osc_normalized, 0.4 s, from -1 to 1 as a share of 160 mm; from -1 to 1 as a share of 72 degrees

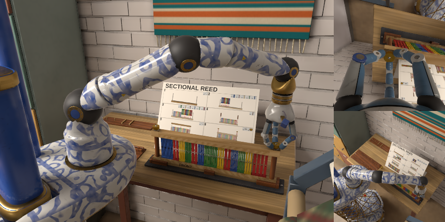R 502 -413 174, -1 -1 -100, -1 100 -1, 23, tips 0 -19 146, 17 9 146, -18 10 147. Base. Camera -354 -722 664, 67 63 -39, 67 -74 -3

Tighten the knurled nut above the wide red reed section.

[0.001, 0.002, -0.002, 0.000, 0.000, -0.033, 0.92, 0.000, 0.040, -0.020, -0.067, -0.039, -0.043, 0.077, -0.042, -0.041, 0.000, 0.000, 0.000]
